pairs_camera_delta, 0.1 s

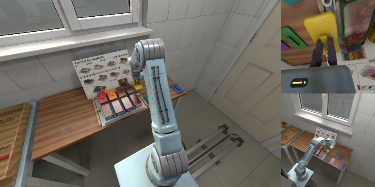R -36 -79 866, 0 69 72, -91 30 -29, 13. Base. Camera 660, 0 -69 -72

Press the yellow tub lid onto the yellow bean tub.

position x=-38 y=+0 z=-26 rotation rx=-0.6 ry=-0.5 rz=-0.5 grip=-13 | base forward=+0 left=+0 turn_left=+0.0
